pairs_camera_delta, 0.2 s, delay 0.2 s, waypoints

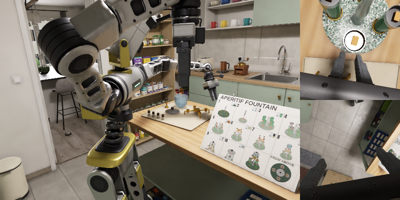R 88 -60 507, 5 96 29, 23 -29 93, 110. L 427 -11 1337, 27 96 2, -76 23 -61, 22. Base. Camera 555, -5 -96 -29

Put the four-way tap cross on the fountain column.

R: position x=-1 y=+0 z=+0 | L: position x=-51 y=+18 z=+97 rotation rx=+2.9 ry=-3.2 rz=+2.1 grip=+16 | base forward=+0 left=+0 turn_left=+0.0
